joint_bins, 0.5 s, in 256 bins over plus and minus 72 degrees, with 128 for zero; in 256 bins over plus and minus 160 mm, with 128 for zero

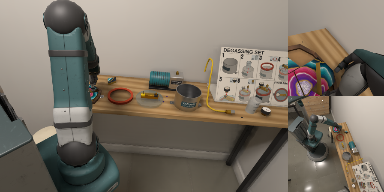R joints -51 15 121 8 1, 369 400 40, -3 -1 -100, 65 76 -3, 36, tips 15 12 125, 15 82 125, 6 44 74. Torso joints 482. Camera -74 -358 610, 61 53 -59, 69 -73 6

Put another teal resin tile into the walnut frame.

128 124 125 137 140 110 128 128 128 128 128 128 128 128 128 128
